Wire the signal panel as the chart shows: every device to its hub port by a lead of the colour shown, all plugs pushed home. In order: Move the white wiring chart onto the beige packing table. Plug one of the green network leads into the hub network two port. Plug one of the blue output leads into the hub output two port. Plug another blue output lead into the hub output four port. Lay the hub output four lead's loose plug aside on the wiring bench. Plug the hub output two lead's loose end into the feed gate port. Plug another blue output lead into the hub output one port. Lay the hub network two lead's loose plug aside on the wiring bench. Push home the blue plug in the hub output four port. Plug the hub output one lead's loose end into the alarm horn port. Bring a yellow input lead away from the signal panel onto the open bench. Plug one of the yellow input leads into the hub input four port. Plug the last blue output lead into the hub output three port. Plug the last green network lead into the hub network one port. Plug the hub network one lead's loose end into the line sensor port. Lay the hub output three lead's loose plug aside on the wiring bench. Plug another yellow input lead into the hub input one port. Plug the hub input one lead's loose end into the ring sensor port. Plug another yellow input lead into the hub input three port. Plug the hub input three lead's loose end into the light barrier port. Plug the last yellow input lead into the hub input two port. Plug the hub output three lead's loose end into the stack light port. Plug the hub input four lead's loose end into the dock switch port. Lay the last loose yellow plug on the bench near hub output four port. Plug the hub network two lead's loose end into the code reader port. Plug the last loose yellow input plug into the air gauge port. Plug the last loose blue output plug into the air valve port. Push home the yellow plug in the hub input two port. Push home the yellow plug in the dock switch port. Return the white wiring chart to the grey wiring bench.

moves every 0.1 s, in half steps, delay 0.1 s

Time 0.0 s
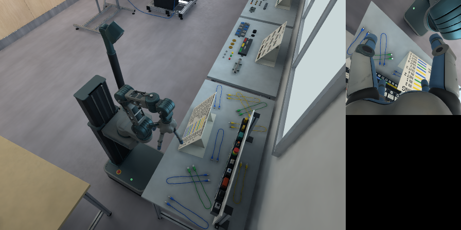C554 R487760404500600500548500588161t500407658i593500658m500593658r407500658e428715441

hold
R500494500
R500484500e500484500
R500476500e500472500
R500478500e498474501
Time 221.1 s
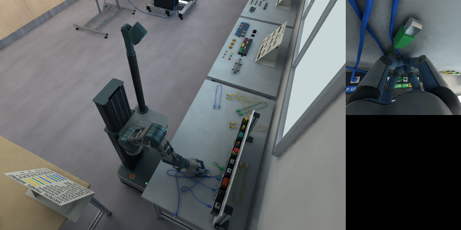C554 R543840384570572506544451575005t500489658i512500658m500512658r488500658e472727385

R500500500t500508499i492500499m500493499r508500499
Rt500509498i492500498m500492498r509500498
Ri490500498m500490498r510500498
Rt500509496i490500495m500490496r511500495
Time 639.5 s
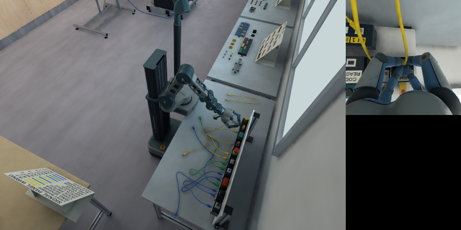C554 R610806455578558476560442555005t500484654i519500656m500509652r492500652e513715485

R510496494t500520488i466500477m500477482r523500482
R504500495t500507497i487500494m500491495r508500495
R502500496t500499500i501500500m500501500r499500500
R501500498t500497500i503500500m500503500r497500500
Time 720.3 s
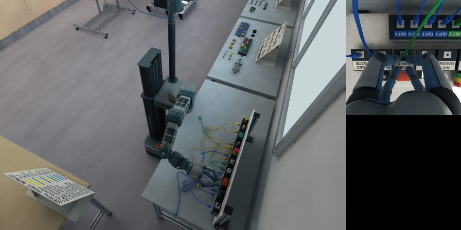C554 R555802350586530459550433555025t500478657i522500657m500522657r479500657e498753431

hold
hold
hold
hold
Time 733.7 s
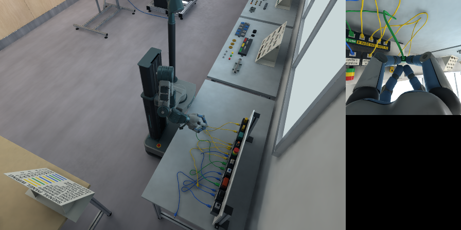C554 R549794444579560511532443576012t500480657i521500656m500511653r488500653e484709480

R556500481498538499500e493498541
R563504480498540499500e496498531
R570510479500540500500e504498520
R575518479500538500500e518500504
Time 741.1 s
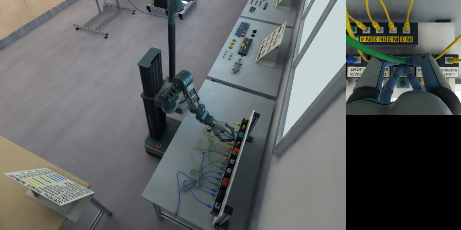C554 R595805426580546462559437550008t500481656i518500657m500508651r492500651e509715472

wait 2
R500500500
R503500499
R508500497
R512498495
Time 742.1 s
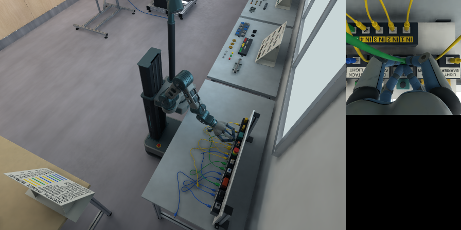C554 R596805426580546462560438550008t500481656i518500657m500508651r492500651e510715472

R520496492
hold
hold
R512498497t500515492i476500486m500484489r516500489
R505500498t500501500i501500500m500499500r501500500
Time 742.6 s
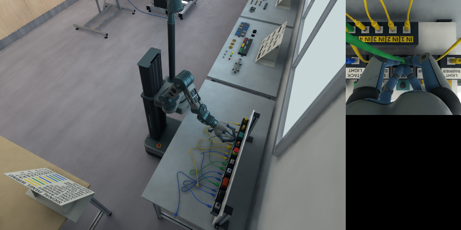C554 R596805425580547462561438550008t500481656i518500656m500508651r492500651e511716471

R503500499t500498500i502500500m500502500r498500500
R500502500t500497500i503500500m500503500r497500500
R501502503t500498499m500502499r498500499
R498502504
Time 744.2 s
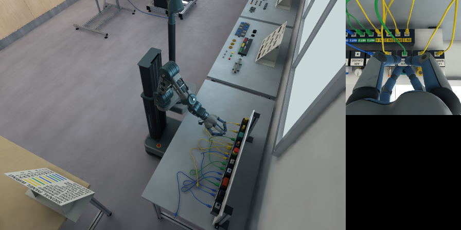C554 R576796433574555461567441545020t500479656i517500655m500517655r482500655e486710488

R416490472509528513500
R424498465510534512500
R428506460508536511500
R431514455508536511500
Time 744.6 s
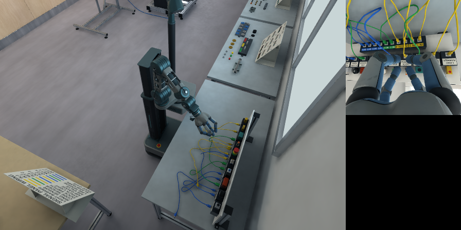C554 R557793428560564452579445526026t500477658i522500657m500522658r478500657e475708498

R434522452511536510500
R438528450511534510500
R446534451511534510500
R453538455512534508500
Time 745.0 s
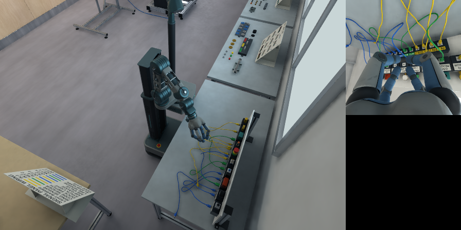C554 R543797418542571444587450501026t500477658i522500657m500522658r478500657e475708497

R458544457512534508500e534510463
R463550457513536506500e540516455
R468560456511536505500e549518446
R475570455507534504500e555524438
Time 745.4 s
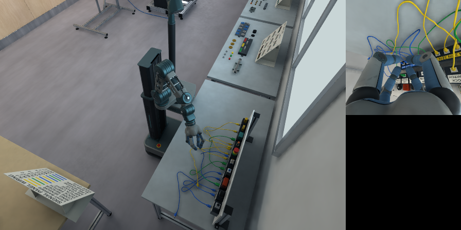C554 R533807408523579443586456474026t500477658i522500657m500522658r478500657e483710489

R487582458504532502500
R500586464500528500500
R511578472499520502500
R516562481499512502500
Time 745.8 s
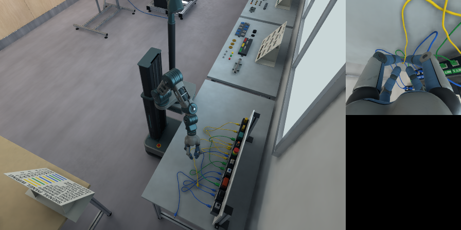C554 R529824399509581442578458453026t500477658i522500657m500522658r478500657e496717475

R511534492
hold
hold
hold
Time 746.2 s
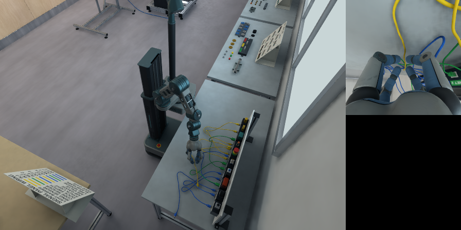C554 R531832397505581442575459449026t500477658i522500657m500522658r478500657e504722469

R505518494
R507534490501500498500
R507534490
R504526497
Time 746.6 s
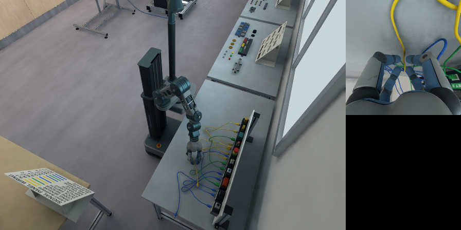C554 R532836396505581442575459449026t500477658i522500657m500522658r478500657e506724466

R499518502
R499512502
Re514496489
R500504500e523488480
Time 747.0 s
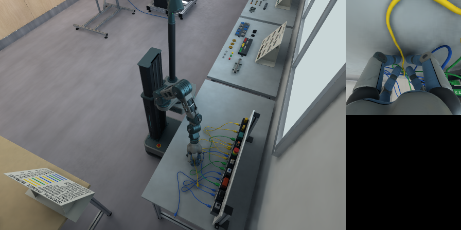C554 R532840395505581442575458449025t500478657i522500657m500522658r478500657e508726464

Re526486479
Re525488481
Rt500498501i502500501e527490482
Rt500497501e529490481
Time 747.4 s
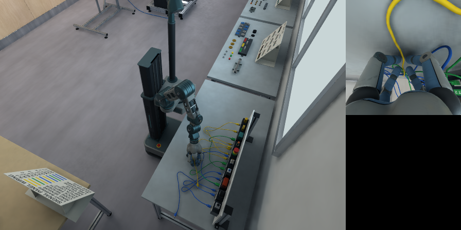C554 R532840395506581442575458449024t500479657i521500657m500522658r478500657e513723461

Re528492483
hold
Rt500497501e525494485
Ri503500502
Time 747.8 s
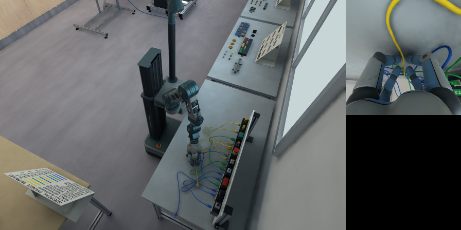C554 R532840395506581442575458449025t500479657i521500657m500522658r478500657e517721458

Rt500497502e524494487
Rt500496502
Re520498492
R500504500500500500500i503500501
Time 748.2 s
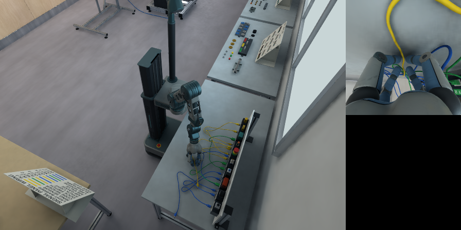C554 R532840395505581442575458449025t500478657i522500658m500522658r478500657e521719456

hold
Ri504500501e514500494
hold
hold
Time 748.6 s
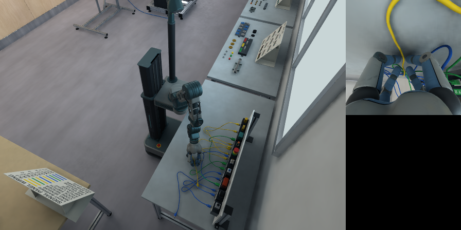C554 R532840395506581441575458449026t500478657i522500658m500522658r478500657e523719455

Rt500496501
Re514502503
hold
hold
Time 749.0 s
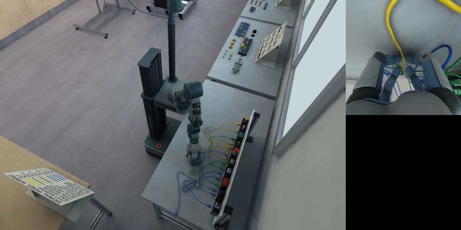C554 R532840395506581442575458449026t500478657i522500657m500522658r478500657e525719455

Re510508512
Rt500496502
Re509508513
hold
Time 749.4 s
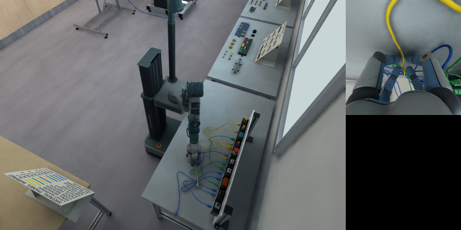C554 R532840395505581441575458449026t500477657i523500657m500522658r478500657e527719457

Re510508516
R501508503t500504500i496500500m500495500r505500500
R501512507t500505500i495500500
R500514509t500505500i495500500m500495500r505500500
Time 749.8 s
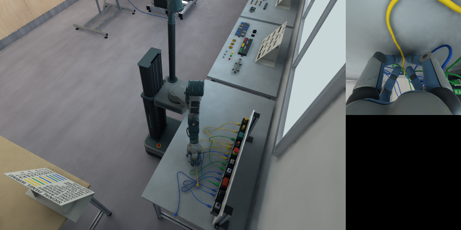C554 R532840395505581441575458449025t500478657i522500657m500522658r478500657e528720460

R498514508t500504501i497500501m500494500r505500500
R496512513t500503501i498500501m500495500r505500500
R487510522t500502502i498500502m500494500r505500500
R475508532t500502502i499500502m500494500r506500500e480498508
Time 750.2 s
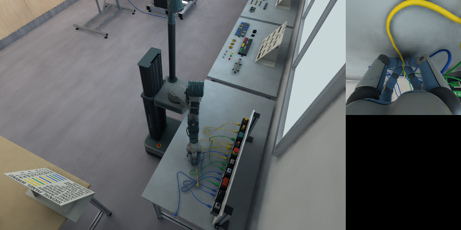C554 R532841397505580441575458449008t500488656i513500656m500515658r484500658e528721459

R466508543502496501500t500498501i498500501m500493499r507500499e464502509
R463510549502488501500i502500501m500492499r508500499e449498509
R460512550504482500500t500497500m500490498r509500498e438506514
R460510550503478499500m500490498r509500498e435506524
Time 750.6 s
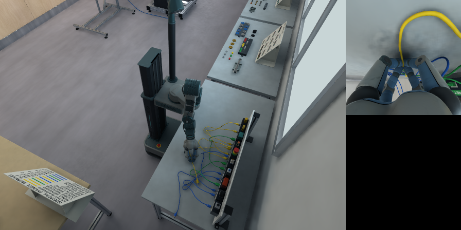C554 R526841404507580441577458452005t500489657i511500657m500513660r487500660e521720462

R462510550502476501500t500499501i500500501m500493497r506500497e436510527
R463510549502474501500t500504498i493500497m500486492r513500492e435512524
R461510548503472499500t500509496i487500493m500479487r520500488e438512527
R461510548503472499500t500511494i483500490m500475484r525500485
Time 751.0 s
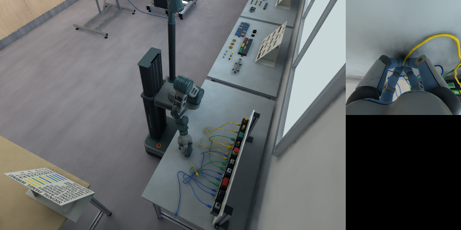C554 R518841414517580443584458466003t500490657i511500656m500512661r487500660e509721468

R461508548502472501500r524500486e452510534
R462508546502474501500i484500491m500476485e465512536
R464506547502476501500e472512535
R466506543502480501500e478510532
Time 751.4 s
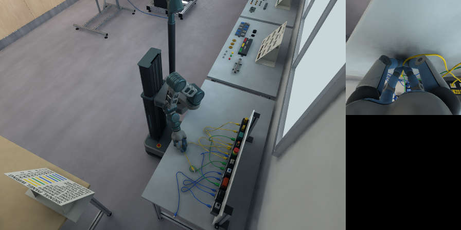C554 R511842424528580447589458483002t500491656i510500656m500511660r488500660e499723476

R472508535502484501500e487510527
R476504526t500507496i487500493m500479487r520500488e496506522
R482502514t500498499i498500497m500493493r507500493
R486494502501498503500t500487501i511500501m500509497r492500497
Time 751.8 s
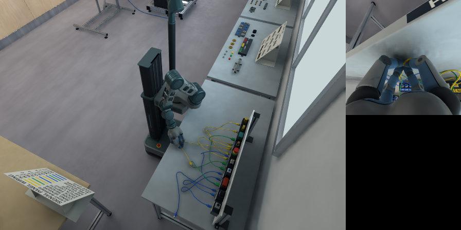C554 R507842431534580451590457493002t500490656i510500656m500511660r488500659e496724482

R488486497t500484502i516500502m500515498r486500499
R489476495t500486502i516500502m500516499r485500500
R490468497t500493501i513500501m500512500r488500500
R502456496t500498500i505500500m500504500r496500500
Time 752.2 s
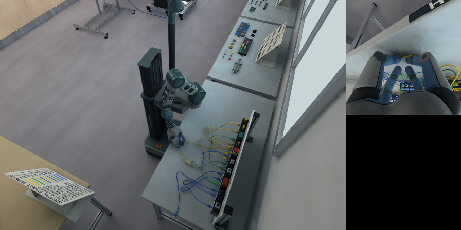C554 R505839431534581451590458492028t500475657i523500657m500523657r477500657e499722483

R512444495i501500500e553474528
R513452495i498500500m500499500r501500500
R508476497r501500500
hold
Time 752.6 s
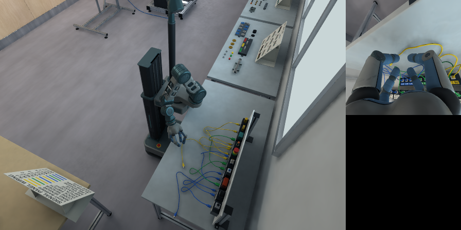C554 R507829430533581451591458493035t500474657i528500657m500527657r473500657e508717488

hold
hold
hold
hold
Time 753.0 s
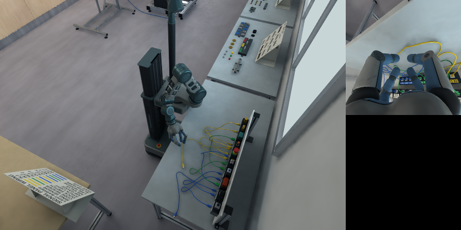C554 R507828429534581452591458493034t500474657i526500657m500527657r474500657e508716488

R502494479498512499500
R503488457495526497500
R507488445495532497500
R507490441495532497500e526504493
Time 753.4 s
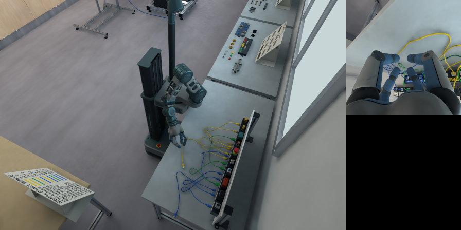C554 R507827423528579446589457483034t500474657i526500657m500527657r474500657e510716487

R507492430493532496500e526508488
R512498421492530498500
R517506415494528499500
R521514417494524499500
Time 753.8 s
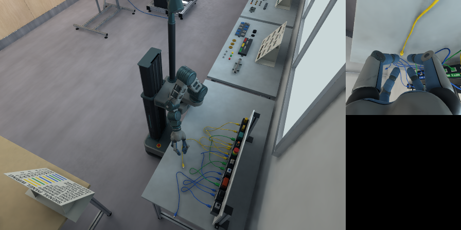C554 R509826408517576438582454466034t500474657i526500657m500527657r474500657e515717484

R519518429496516500500
R516516445497510501500
R509510469497506501500
R503502488
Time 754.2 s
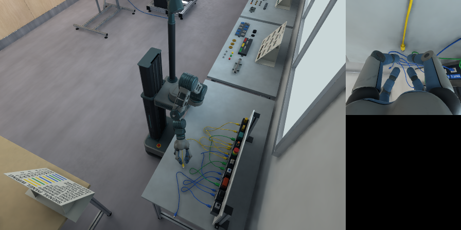C554 R512829394511575434578452459034t500474657i526500657m500527657r474500657e518721475

hold
hold
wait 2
R499502502
R497502501
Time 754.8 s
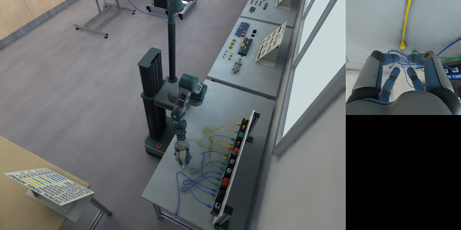C554 R512829393510574434577452458034t500474657i526500657m500527657r474500657e518722474

hold
R499500502
hold
hold
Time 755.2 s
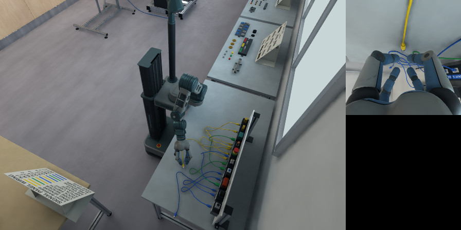C554 R512829393510574434577452458034t500474657i526500657m500527657r474500657e518722474

R500514496489498499500
R501530494479498498500
R500536496475500497500
R499532497475500497500e446550469
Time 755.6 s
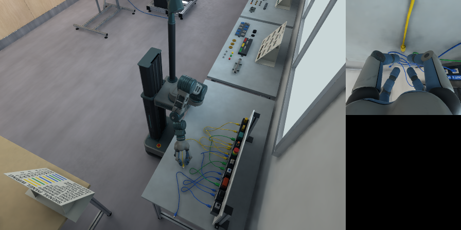C554 R512832392511569429578449463034t500474657i526500657m500527657r474500657e515725471

R498528499e459542475
R496524498
R500516500498500499500
R500510500t500505500i495500500m500495500r504500500
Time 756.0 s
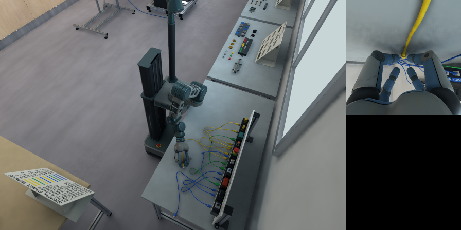C554 R512838392512561422577444469034t500474657i526500657m500527657r474500657e507734466

R499508502m500490500
R501506503t500505500m500494500r504500500
R501506503t500505500i496500500m500496500r504500500
R501508503t500499500i501500500m500497500r504500500
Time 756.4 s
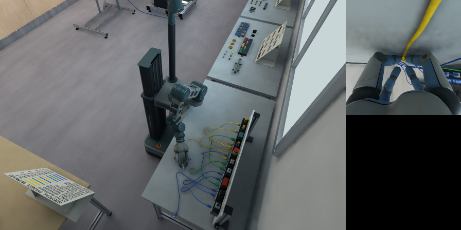C554 R512840392512560421577444469023t500478657i522500657m500520657r477500657e506735466

Rt500499500r504500500
Rt500502499i498500499m500498499r502500499
Rt500505498i493500498m500495497r505500497
Rm500495497r505500497
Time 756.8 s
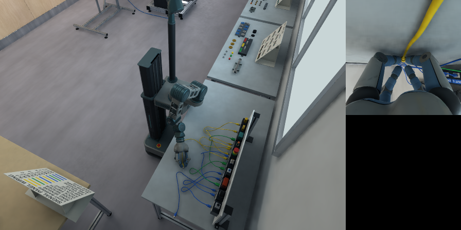C554 R512840392512560421577444469018t500480657i520500656m500517657r481500657e505736465

hold
Rt500505498
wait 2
R499500502
R499496502
